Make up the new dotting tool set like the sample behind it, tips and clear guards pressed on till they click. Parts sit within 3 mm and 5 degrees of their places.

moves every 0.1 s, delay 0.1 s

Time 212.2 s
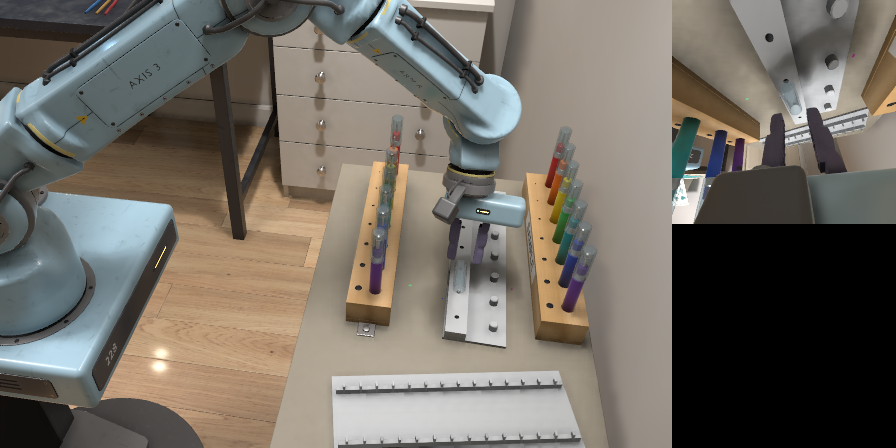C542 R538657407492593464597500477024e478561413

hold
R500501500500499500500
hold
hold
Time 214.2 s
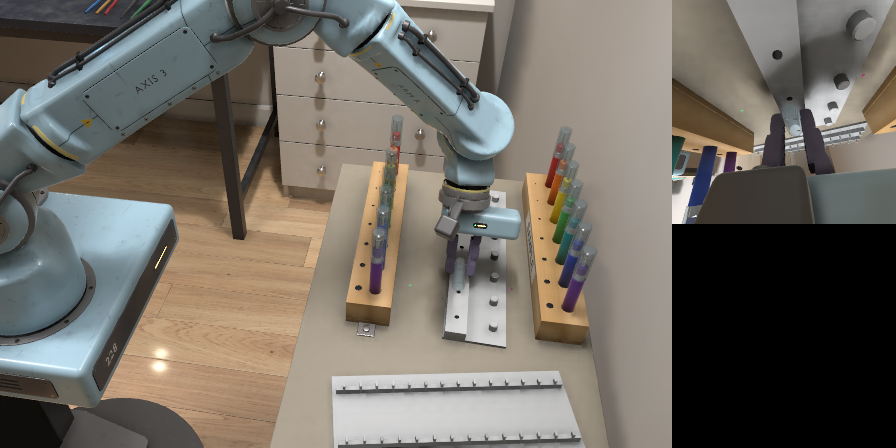C542 R538660406493593463598500480017e479562413

R499462504502497497500
R498455509505494493500
R497451514508492490500
R495450516510491488500
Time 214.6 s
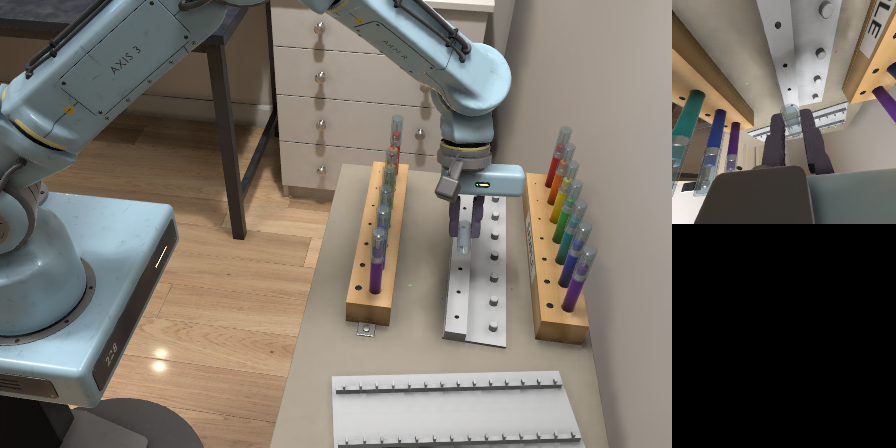C542 R537644409502595468599493487017e472552411

R495453517512491488500
R494461517513492489500
R494468518514494490500
R494478519515496492500
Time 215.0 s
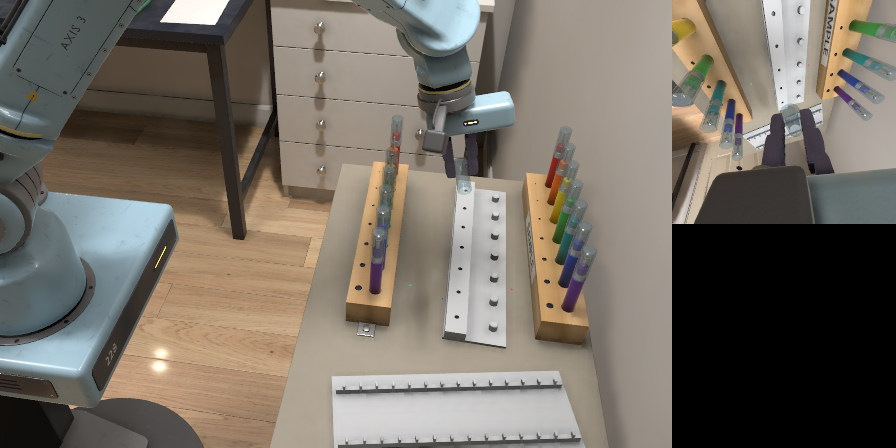C542 R535625416523597487597477496017e457536405

R495485519516497492500
R494490518516499493500
R493493518516501493500
R493496518516504494500
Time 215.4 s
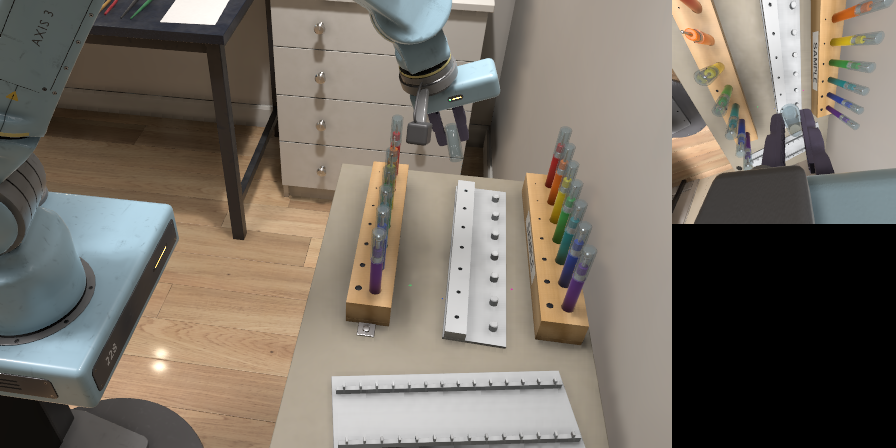C542 R532619425534593510594467493017e450530398

R493498517517507495500
R494500516516509495500
R494501515515510496500
R494502515514512496500
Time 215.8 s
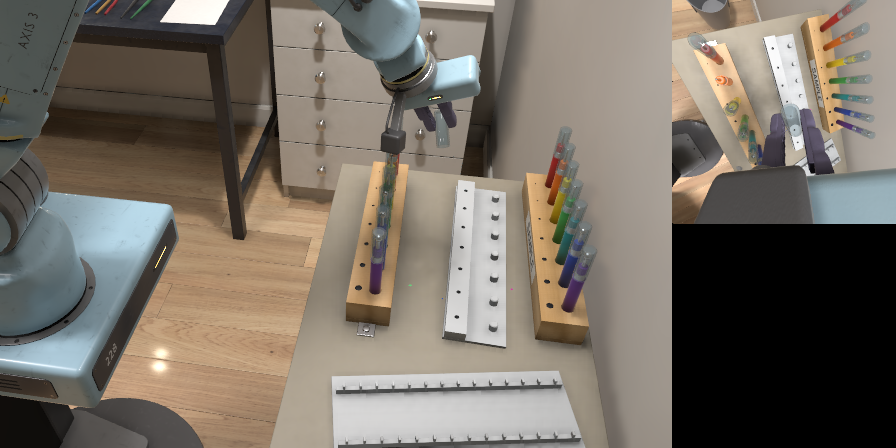C542 R529619433545585529588463471017e446527392

R495503513514513496500
R496503513513514496500
R497503510511514496500
R496503510510515496500
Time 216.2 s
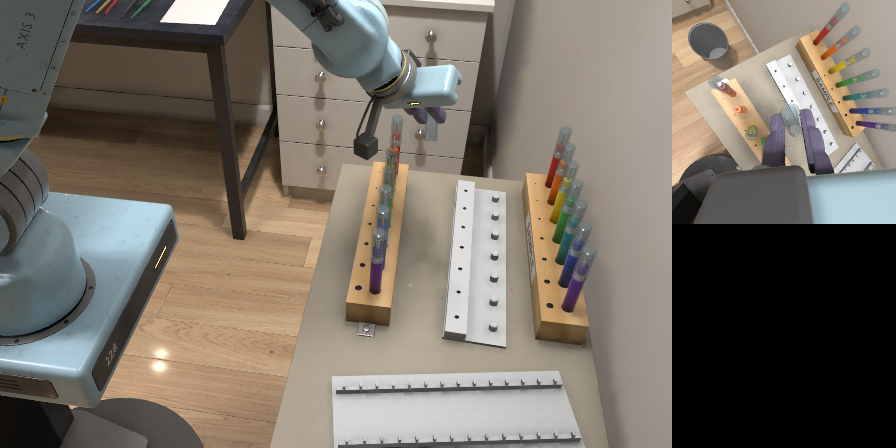C542 R527620438557575533577465446017e445527393

R496503510510515496500
R496503510510515496500e500500511
R497503509510516496500e501501511
R497503508509516496500
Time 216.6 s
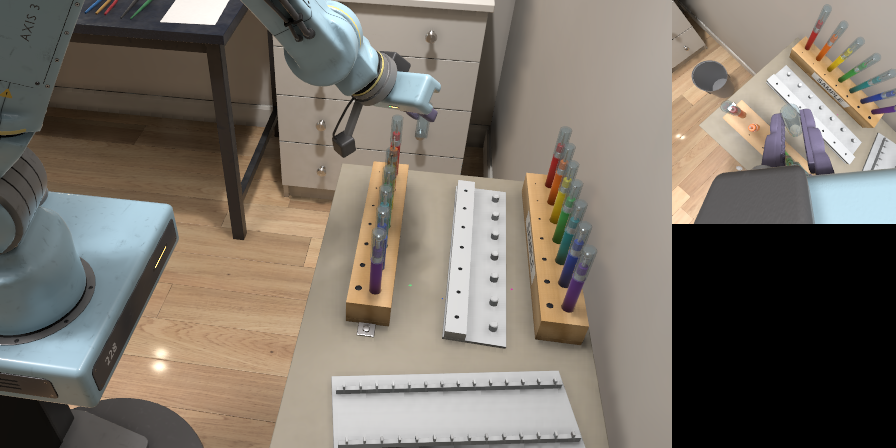C542 R526621442569566529559471425017e445527398

R497503508508516496500
R497502506507517496500
R497502506507517495500
R497503507507516495500
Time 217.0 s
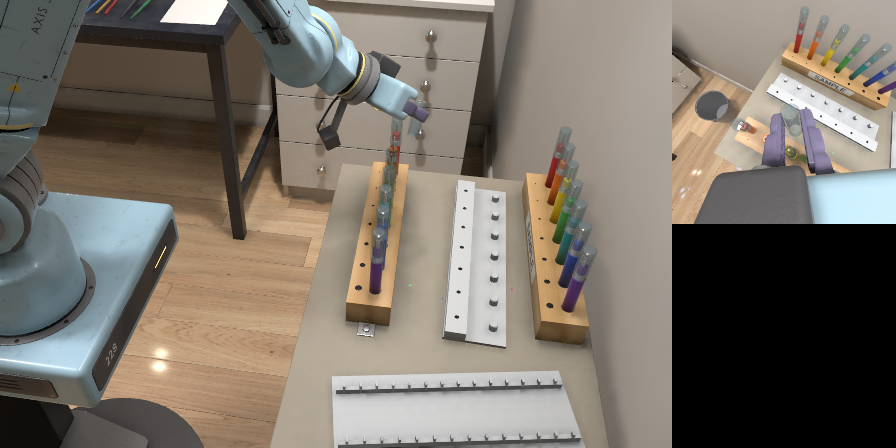C542 R525622444578560519539476411017e445527404

R497503506507517495500
R497502506507517495500
R497502506506517494500
R497502505506517494500
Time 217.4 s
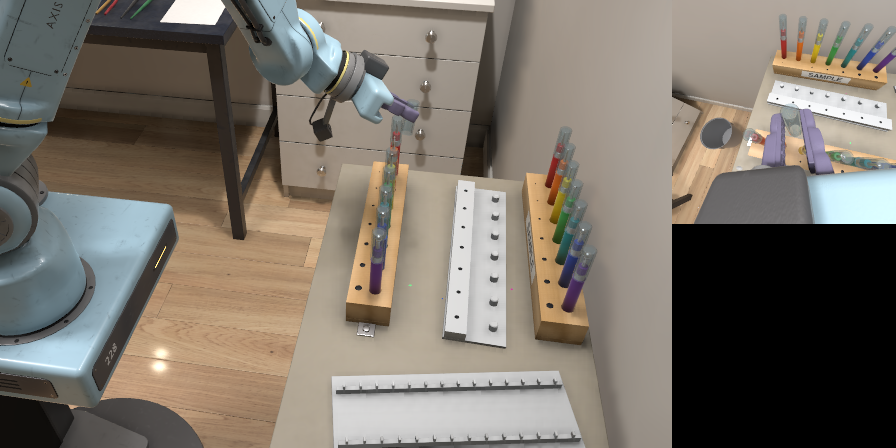C542 R523623447586550501510485402017e446530414

R496503505506517495500
R497502505505517494500
R497503505505517494500
R497503505505517494500e504511520
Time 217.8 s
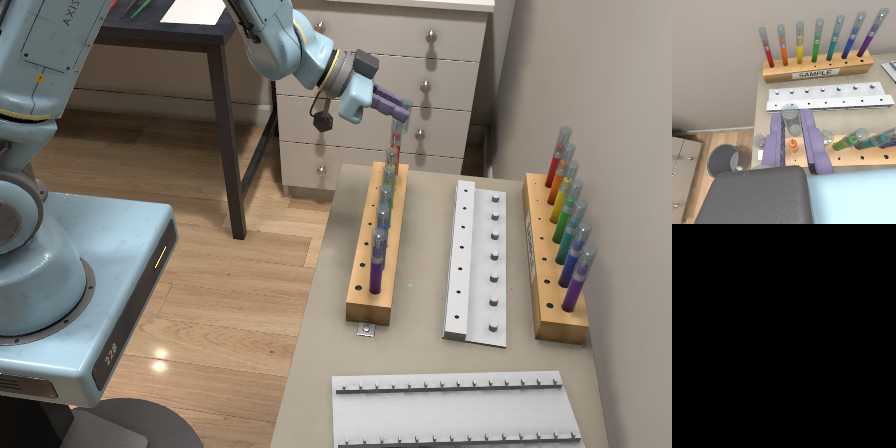C542 R522624449589544485487492401017e447533422

R496502504504516494500
R497502503503512495500
R498501503502508497500
R499500501501505499500
